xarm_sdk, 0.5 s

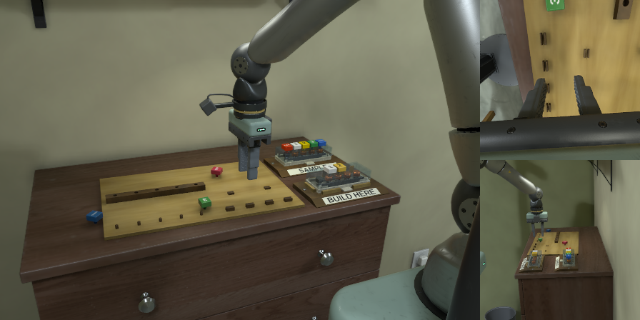R 434 217 85, 0 0 -100, 100 4 0, 36. Base. Camera -296 517 433, 86 -33 -38, -35 -94 2
arm.set_servo_cartesian([434.3, 217.0, 84.6, -179.9, -0.1, 92.5])
arm.set_gripper_position(275)
base.move(0.0, 0.0, 0.0)

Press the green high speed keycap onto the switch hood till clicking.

arm.set_servo_cartesian([432.3, 311.0, 66.4, -180.0, 0.0, 92.8])
